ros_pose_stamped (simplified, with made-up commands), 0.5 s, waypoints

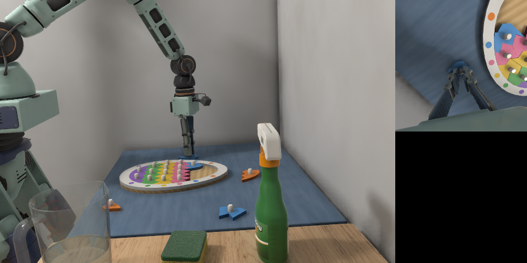R 502 206 33, 0 0 -100, -34 -94 0, 12. Base. Camera 542 -1088 373, -1 98 -21, 100 -1 -6
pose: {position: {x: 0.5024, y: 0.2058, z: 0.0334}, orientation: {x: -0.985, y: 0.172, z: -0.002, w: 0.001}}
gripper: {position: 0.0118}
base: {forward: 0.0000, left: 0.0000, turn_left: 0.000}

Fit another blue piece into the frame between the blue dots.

pose: {position: {x: 0.5026, y: 0.2043, z: 0.0544}, orientation: {x: -0.986, y: 0.169, z: -0.002, w: 0.001}}
gripper: {position: 0.0000}
base: {forward: -0.0001, left: -0.0002, turn_left: 0.000}
